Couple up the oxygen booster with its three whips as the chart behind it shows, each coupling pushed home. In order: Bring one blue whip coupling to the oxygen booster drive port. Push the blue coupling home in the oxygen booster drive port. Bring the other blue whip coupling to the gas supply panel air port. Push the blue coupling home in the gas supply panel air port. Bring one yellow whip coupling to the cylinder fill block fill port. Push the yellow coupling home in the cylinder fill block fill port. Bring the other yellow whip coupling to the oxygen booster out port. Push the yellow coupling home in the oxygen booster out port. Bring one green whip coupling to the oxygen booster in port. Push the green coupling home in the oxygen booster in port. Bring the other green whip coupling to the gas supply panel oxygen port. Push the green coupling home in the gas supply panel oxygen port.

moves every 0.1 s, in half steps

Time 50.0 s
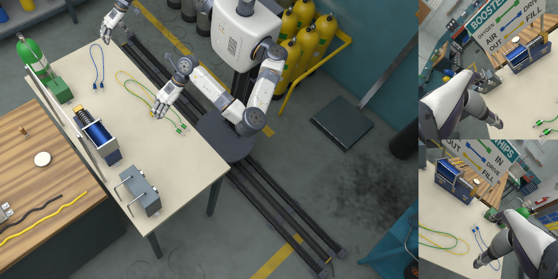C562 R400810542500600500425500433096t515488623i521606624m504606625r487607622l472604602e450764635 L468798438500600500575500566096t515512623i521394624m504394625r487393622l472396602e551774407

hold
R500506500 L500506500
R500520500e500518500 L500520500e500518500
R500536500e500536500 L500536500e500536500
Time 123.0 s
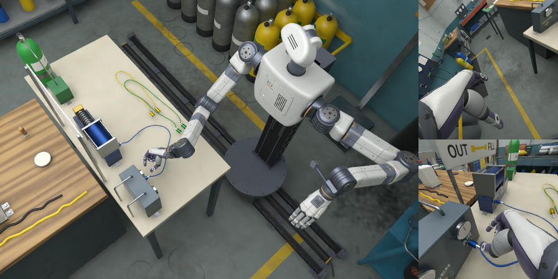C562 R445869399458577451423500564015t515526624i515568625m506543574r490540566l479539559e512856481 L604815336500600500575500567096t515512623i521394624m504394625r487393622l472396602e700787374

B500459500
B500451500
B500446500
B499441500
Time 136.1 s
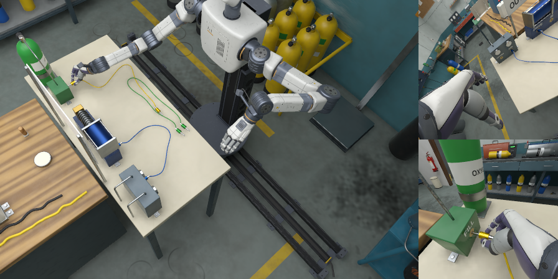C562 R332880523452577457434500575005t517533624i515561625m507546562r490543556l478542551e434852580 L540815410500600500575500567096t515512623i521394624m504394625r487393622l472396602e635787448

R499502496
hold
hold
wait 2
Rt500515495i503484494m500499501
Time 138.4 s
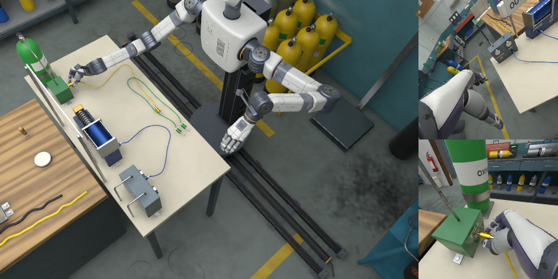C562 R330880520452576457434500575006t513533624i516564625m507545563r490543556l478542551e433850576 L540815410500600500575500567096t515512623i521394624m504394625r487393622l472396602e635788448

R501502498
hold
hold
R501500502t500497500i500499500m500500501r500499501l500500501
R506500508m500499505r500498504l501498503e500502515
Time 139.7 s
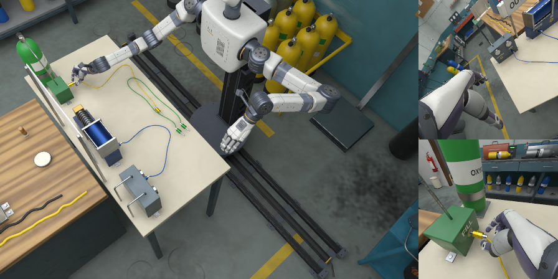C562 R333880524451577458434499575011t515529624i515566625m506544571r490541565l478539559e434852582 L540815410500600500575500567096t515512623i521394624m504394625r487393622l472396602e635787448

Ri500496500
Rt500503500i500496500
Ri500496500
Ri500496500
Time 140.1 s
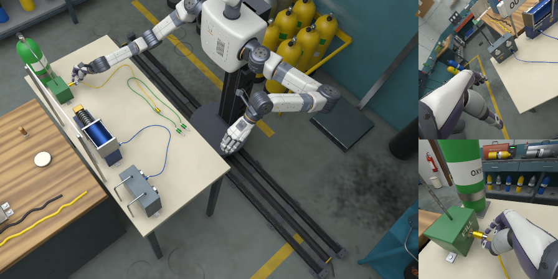C562 R333880524451577458434499575004t515532624i516560625m506544575r490540566l478539560e434852582 L540815410500600500575500567096t515512623i521394624m504394625r487393622l472396602e635787448

Rt500502500i500495500
Rt500503500
Ri501495500
Rt500503501i500499500
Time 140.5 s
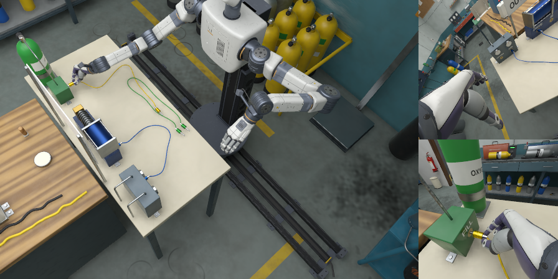C562 R333880524451577458434499575001t515534624i516557626m506544575r490540566l478539560e434852582 L540815410500600500575500567096t515512623i521394624m504394625r487393622l472396602e635787448

Rt501506498i502491497m500500499r500500499l501500499
Rt502515495i503483493m500500497r500500497l501501497
Rt502522491i504476490
R496500493m500500497r500500497
R492500485t502521492m500500497r500500497l501500498
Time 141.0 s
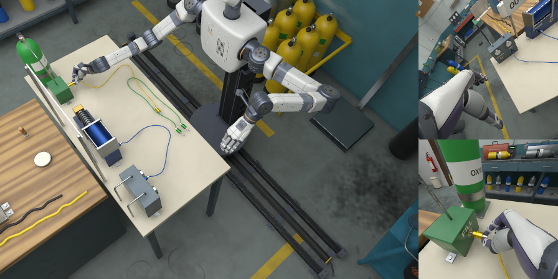C562 R333880524451577458434499575000t514536624i517555626m506544572r490540563l479540557e434852581 L540815410500600500575500567096t515512623i521394624m504394625r487393622l472396602e635787448

R487500480m500500497l500500498
R480500474m500500497r500500497l500500498
R477502471m500500497r500500497l500500498
R476502468
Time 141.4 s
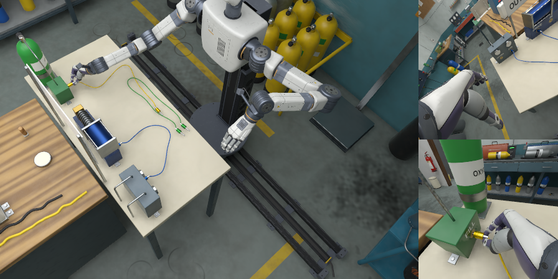C562 R331880522451577459435499576000t513536624i517555626m506544568r490540560l479540554e433850577 L540814410500600500575500566096t515512623i521394624m504394625r487393622l472396602e635787448

Rm500500497r500501497l500501498
hold
R493502488m500500497l500501498
R499502496
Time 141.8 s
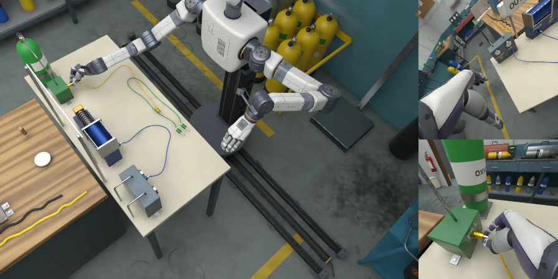C562 R330880521451577459435499576000t513536624i516555626m506544565r490541557l478541552e432850577 L540814410500600500575500567096t515512623i521394624m504394625r487393622l472396602e635787448

R501502498m500501498r499501499l500501499
R501502498
hold
Rr500502499
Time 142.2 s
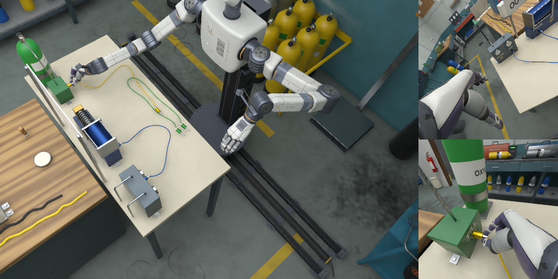C562 R330880522451577458434499575000t515536624i517555626m506545563r490541556l478542551e433851578 L540815410500600500575500567096t515512623i521394624m504394625r487393622l472396602e635787448

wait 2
Rt503519493i503480491m500500501r500500501
Rt502510497i501491496m500501503r500499504l501499503
R501502498t501499500i500503499m500497507r500498508l501497505
Rt500495501i499508500m500498510r500498505l500498504
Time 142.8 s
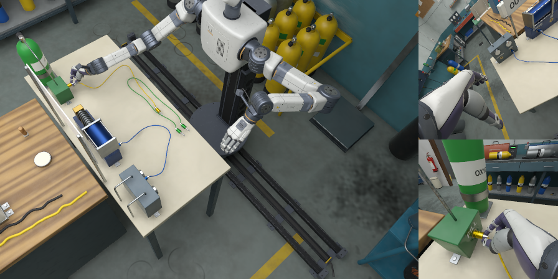C562 R331880521451577458434499575000t515535624i516557625m506544568r490541561l479540555e433851578 L540815410500600500575500567096t515512623i521394624m504394625r487393622l472396602e635787448

Rt500494501i498508500m500499507r500500502
Ri498507500m500501505r500500502l500500502
Rt500498500i499502500
Rm500500501
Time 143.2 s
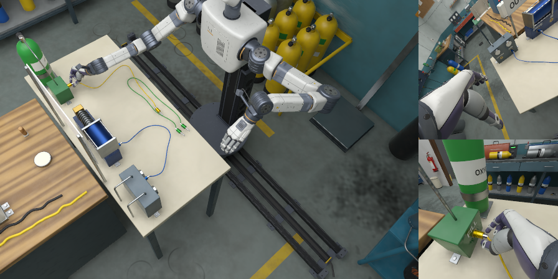C562 R331880521451577458434499575008t515530625i515564625m506544575r490541564l478539557e433851578 L540815410500600500575500567096t515512623i521394624m504394625r487393622l472396602e635787448

R499496502t500495500i500504500r500500502l501500502
R501494502
R505488504500498500500
R508476509500494500500i500502500r500499501l500500501
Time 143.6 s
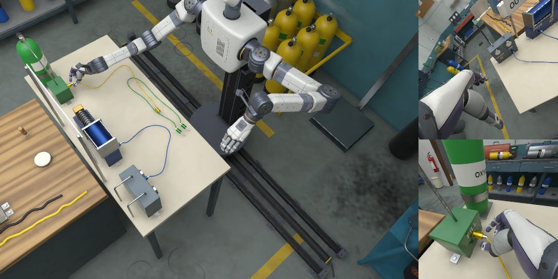C562 R331878522452577457433499574015t514526625i515567625m506544575r490541565l479539559e433851579 L540815410500600500575500567096t515512623i521394624m504394625r487393622l472396602e635787448

R509466511500488500500
R511460513500484500500
R511464513500484500500e494494544
R508474509500486500500
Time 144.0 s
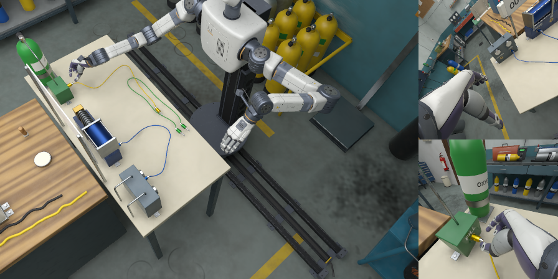C562 R334871525457577453425499567015t515525625i515568625m506544575r490540566l479539559e433851587 L540815410500600500575500567096t515512623i521394624m504394625r487393622l472396602e635787448

R505484504500490500500
hold
hold
hold
R511500497498496499500
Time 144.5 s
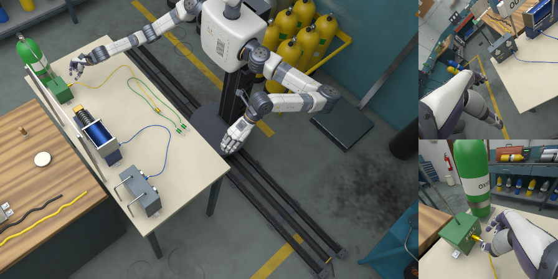C562 R334869525458577451423499564015t515525625i515568625m506544575r490540566l479539559e432850590 L540815410500600500575500567096t515512623i521394624m504394625r487393622l472396602e635788448

R524500494498490499500
R546500492500484500500
R566500488500476500500
R584502482500468500500
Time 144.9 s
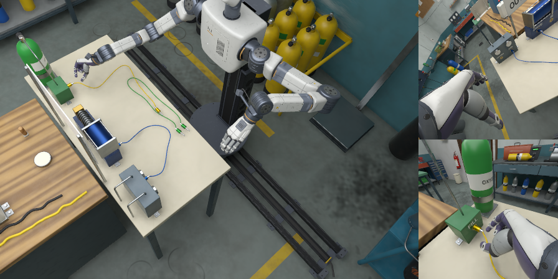C562 R344869523465576446416500554015t515525625i515568625m506544575r490540566l479539559e436853597 L539815410500600500575500567096t515512623i521394624m504394625r487393622l472396602e635788448

R593502481500464500500
R600502478500462500500e525502565
R600502478498462499500e520494562
R600504478499462498500
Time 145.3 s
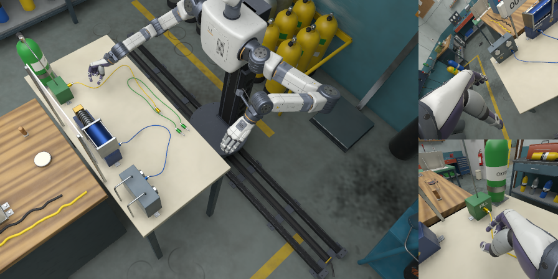C562 R366870518480576439405499530015t515525625i515568625m506544575r490540566l479539559e442854610 L540815410500600500575500567096t515512623i521394624m504394625r487393622l472396602e635787448

R600504476501462498500
R603502475500460500500
R603502475498460499500
R600502476499462498500e506482537
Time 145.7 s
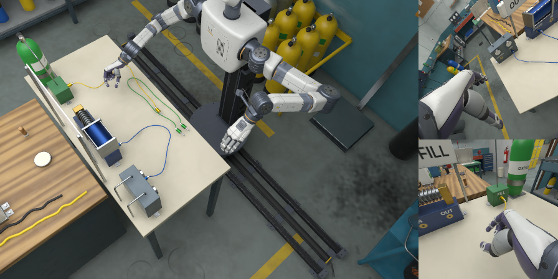C562 R386870513496577436400499505015t515525625i515568625m506544575r490540566l479539559e446853620 L540815410500600500575500567096t515512623i521394624m504394625r487393622l472396602e635787448

R598502478501462498500e500480531
R598502476500462500500e499484525
R600504476498462499500
R598504476498462499500
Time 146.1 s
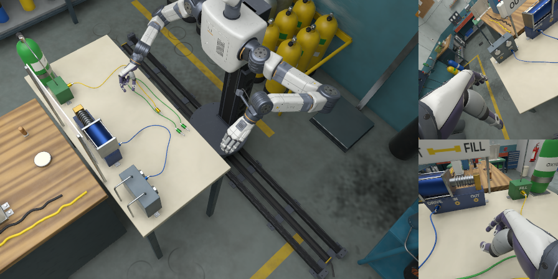C562 R412871508517576438404499473015t515525625i515568625m506544575r490540566l479539559e446850625 L540815410500600500575500567096t515512623i521394624m504394625r487393622l472396602e635787448

R594506477500462500500
R583512480501462498500
R572518481501464498500
R552520486498470499500
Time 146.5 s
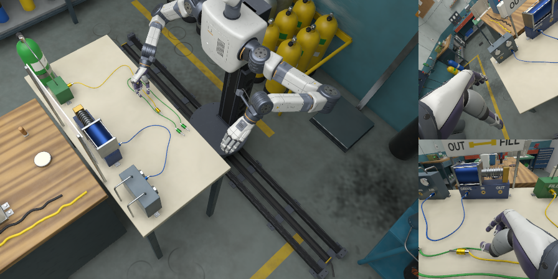C562 R431873503533577445415500448015t515525625i515568625m506544575r490540566l479539559e445848626 L540815410500600500575500567096t515512623i521394624m504394625r487393622l472396602e635787448

R536522489498474499500
R523518494501482498500
R514512496500488500500
R507506498
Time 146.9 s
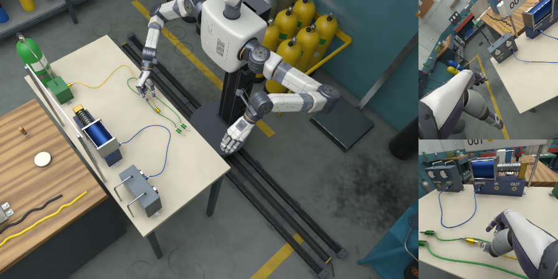C562 R437877502541576450423500436015t515525625i515568625m506544575r490540566l479539559e443847625 L540815410500600500575500567096t515512623i521394624m504394625r487393622l472396602e635787448

hold
hold
hold
R507506491
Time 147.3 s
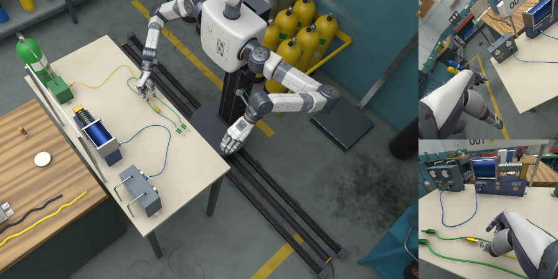C562 R438878502541576450423499436015t515525625i515568625m506544575r490540566l479539559e443847625 L540815410500600500575500567096t515512623i521394624m504394625r487393622l472396602e635787448

R516514482
R527524470502502499500
R534532462
R530534467500502500500
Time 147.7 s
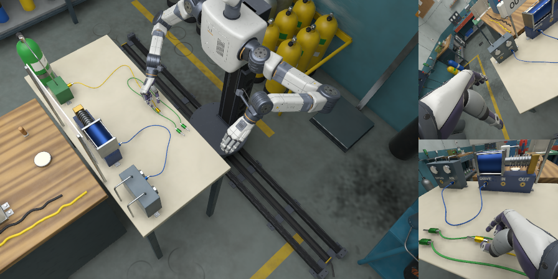C562 R443883496542576451423501436015t515525625i515568625m506544575r490540566l479539559e447854619 L540815410500600500575500567096t515512623i521394624m504394625r487393622l472396602e635787448

R519534478
R512532489
R506528493
R503520497
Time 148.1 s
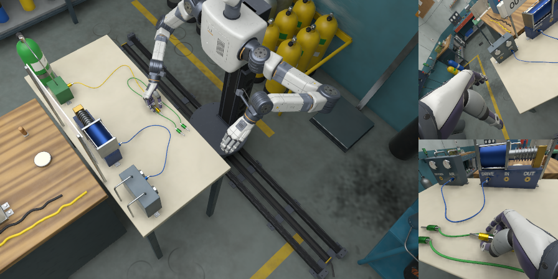C562 R446890492541576450423500437015t515525625i515568625m506544575r490540566l479539559e451859615 L540815410500600500575500567096t515512623i521394624m504394625r487393622l472396602e635787448

R501514496
R501506498
hold
Rt499507500i500495500
hold
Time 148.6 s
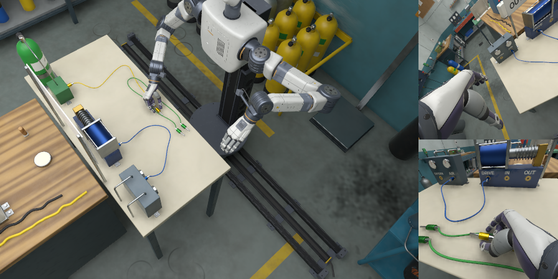C562 R446890492541576450423500437015t516526625i515567625m506544575r490540566l479539559e452859615 L540815410500600500575500567096t515512623i521394624m504394625r487393622l472396602e635787448

Ri500495500
Rt499507499i500495500
Rt498506499i500494500
Rt499506500i501494500
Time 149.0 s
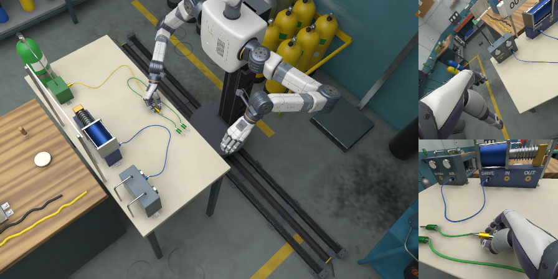C562 R446890492541576450423500437006t516532625i515563626m506544574r490540566l479539559e452859615 L540815410500600500575500567096t515512623i521394624m504394625r487393622l472396602e635787448

Rt499502499i500496499
Rt500514496i502485495m500500498r500500499l500500499
Rt501525491i504474490m500500497r500500497l501500497
Rt503532487i506468486
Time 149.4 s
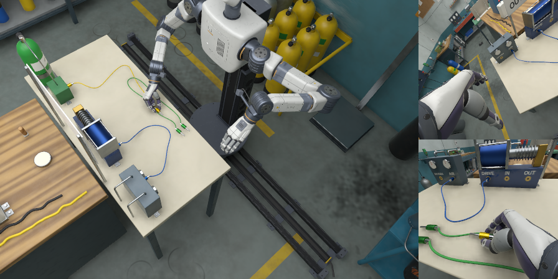C562 R446890492541576450423500437004t516534625i516561626m506544573r490540565l479539558e452859615 L540815410500600500575500567096t515512623i521394624m504394625r487393622l472396602e635787448

Rm500500497r500500497
Rm500500497r500500497l501501497
Rm500500497
Rm500500497r500500497
Rm500500497r500500497l500500498
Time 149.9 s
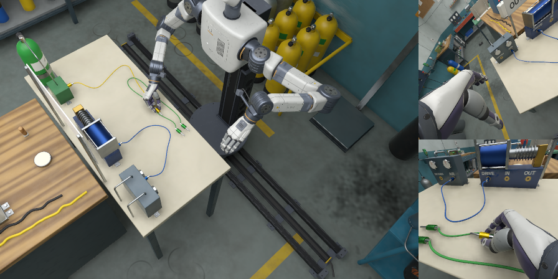C562 R446890492541576450423500437003t516534625i515561626m507544569r490540561l479540554e452859615 L540815410500600500575500567096t515512623i521394624m504394625r487393622l472396602e635787448

hold
R499498502502504499500m500500497r500501497l500500498
R499488502502508499500
R496474501502512501500t502527489i505472488m500500497l500501499e507506496
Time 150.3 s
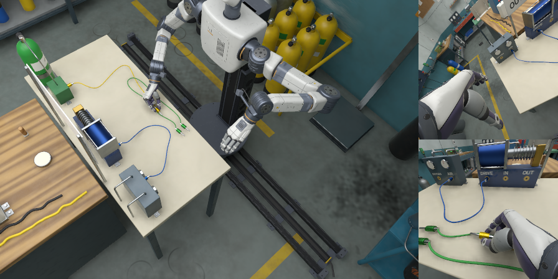C562 R446889492540576449421501439003t516534625i515561626m507544565r490541557l479540552e453860615 L540815410500600500575500567096t515512623i521394624m504394625r487393622l472396602e635787448

R488462499500518500500t501519493i504480493m500500497r499501499l500501499e509510492
R476452497500526500500t501515495i503484495m500501498e515516483
R464450496500532500500r499501499l500501499
R457452492500536500500t501517494i501482493r500502499
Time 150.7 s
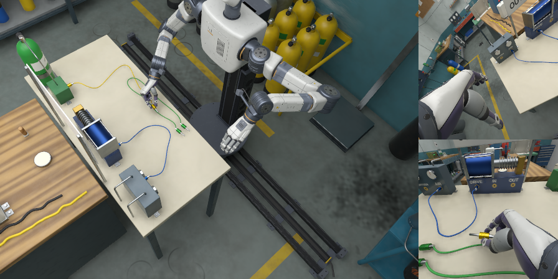C562 R441880491530576443411501454004t516534625i517561626m507545563r490541556l478541551e456863612 L540815410500600500575500567096t515512623i521394624m504394625r487393622l472396602e635787448

R450458492500538500500t501516495i502483494
R448468492502538501500t501519494i502480493
R450480492501536502500t501517494i502483494
R451490490499538502500t502519493i503481493
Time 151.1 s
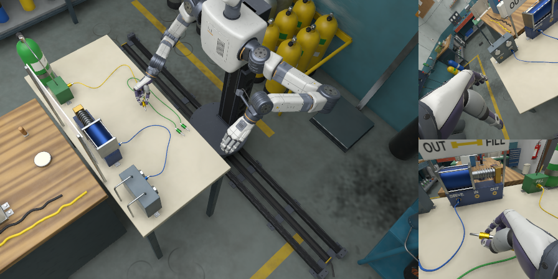C562 R430873490515577437402501478004t515534625i515561626m507545563r490543556l478542551e460868601 L540815410500600500575500567096t515512623i521394624m504394625r487393622l472396602e635787448

R453498491500538500500t502522492i504478492e514516450
R453502491502538501500t502525490i504476490
R451504490502538501500t503527489i504473488
R451504490500538500500t503524491i501476490
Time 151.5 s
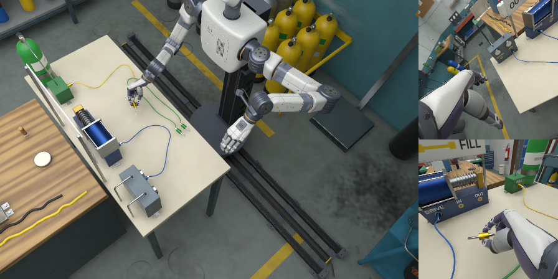C562 R418873487494577436401501510002t511535624i524559626m507545563r490543556l478542551e463871590 L540815410500600500575500567096t515512623i521394624m504394625r487393622l472396602e635788448

R453504491500536500500t508526490i497475489
R453504491501536502500t511529488i503472487
R453504491501538502500t510531486i506471486e488492449
R453504491500538500500t507529488i505473488e462480458
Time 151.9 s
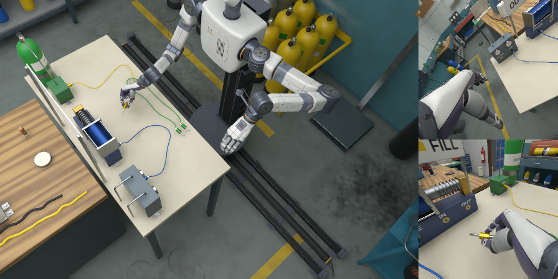C562 R407873486476577440407500537004t515534625i515560626m507545563r490543556l478542551e463871578 L540815410500600500575500567096t515512623i521394624m504394625r487393622l472396602e635788448

R451504490500538500500t505527489i505475489e449472459
R451504490502538501500t502518494i503483494e448468456
R453506491502536501500t501516495i502485495e464472450
R453508489500534500500e482478445
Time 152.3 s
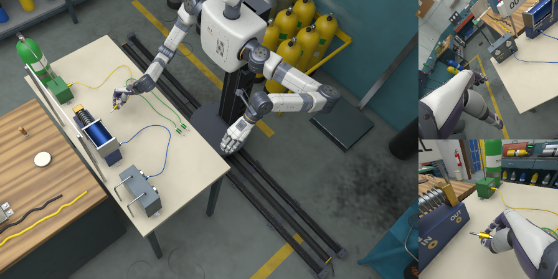C562 R395874484460577450422500562004t516533625i515560626m507545563r490543556l478542551e454865569 L539815410500600500575500567096t515512623i521394624m504394625r487393622l472396602e635787448

R458512486500530500500t502518494i503483494
R465518486500522500500t502517495i503485495
R472522488500514500500
R482520491t501517495
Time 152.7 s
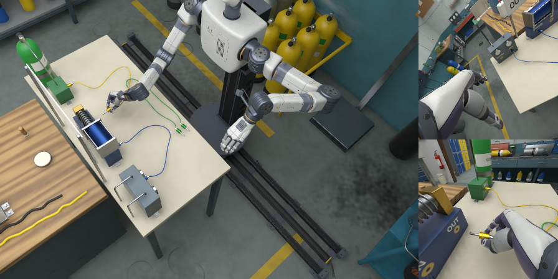C562 R387878481452577457433500575004t516533625i516561626m507545563r490543556l478542551e453862559 L540815410500600500575500567096t515512623i521394624m504394625r487393622l472396602e635787448

R490516493
R495508496
hold
hold
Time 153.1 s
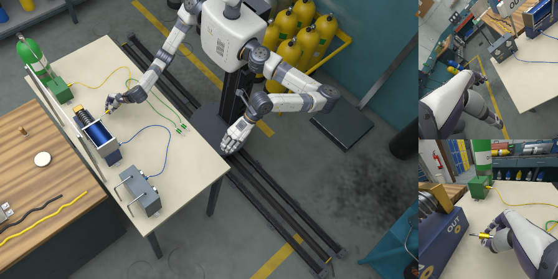C562 R385880480452577457434500575004t515533625i517561626m507545563r490543556l478542551e453862558 L540815410500600500575500567096t515512623i521394624m504394625r487393622l472396602e635787448

R500500500
hold
hold
R486500490
R472498482
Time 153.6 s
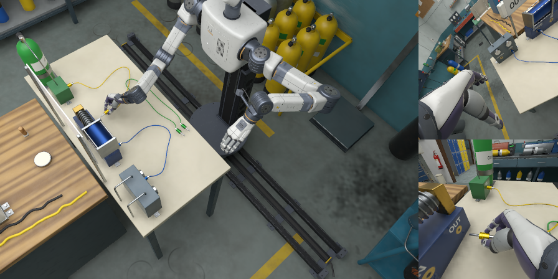C562 R383880479452577457434500575004t514533625i517561626m507545563r490543556l478542551e453861557 L540815410500600500575500567096t515512623i521394624m504394625r487393622l472396602e635787448

R470498481
R477498485
R488498490
hold
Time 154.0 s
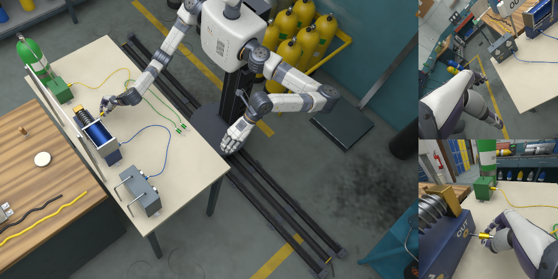C562 R379880476452577457434500575004t514533625i517561626m507545563r490543556l478542551e451858553 L540815410500600500575500567096t515512623i521394624m504394625r487393622l472396602e635787448

hold
R500500500
hold
hold
Rt503517494
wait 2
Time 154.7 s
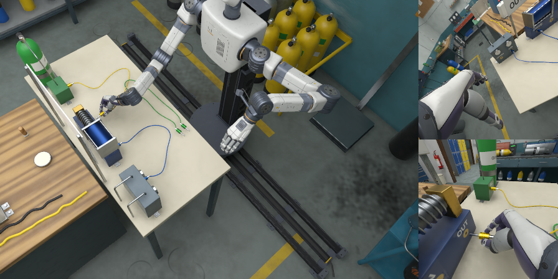C562 R379880476452577457434500575004t515534625i517561626m507545563r490543556l478542551e451858553 L540815410500600500575500567096t515512623i521394624m504394625r487393622l472396602e635787448

R497500497
R491500493
R490500491
R491500489
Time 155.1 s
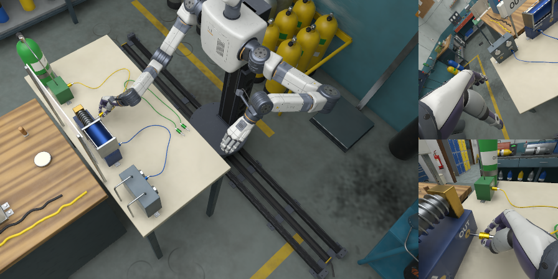C562 R377880475452577457434500575004t515534625i517561626m507545563r490543556l478542551e450857552 L540815410500600500575500567096t515512623i521394624m504394625r487393622l472396602e635787448

R491498487
R495500488
R501500490
R502500492
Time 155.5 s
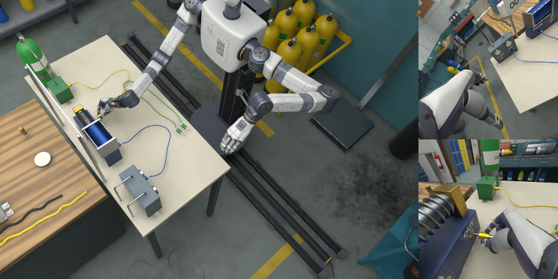C562 R376880472452577457434500575004t516534625i516561626m507545563r490543556l478542551e450855549 L540815410500600500575500567096t515512623i521394624m504394625r487393622l472396602e635787448

R502500494
hold
hold
Rt500519493i502481493
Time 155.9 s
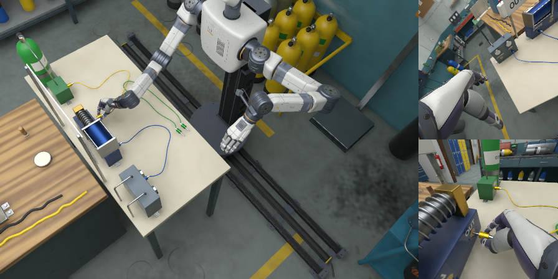C562 R376880472452577457434500575004t517534625i516561626m507545563r490543556l478542551e450855549 L540815410500600500575500567096t515512623i521394624m504394625r487393622l472396602e635787448

Rt500519494i502482494
Rt500522492i503478492
Rt501523491
R499500498i504477491
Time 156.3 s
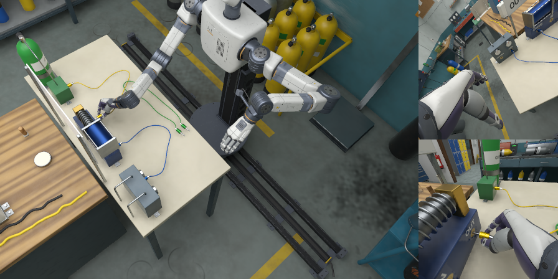C562 R376880472452577457434500575004t516534625i515561626m507545563r490543556l478542551e450855548 L540815410500600500575500567096t515512623i521394624m504394625r487393622l472396602e635787448

R494500492
R491498487
R489498487t501524491i505474490
R488500484500500500500t502528488i506470486
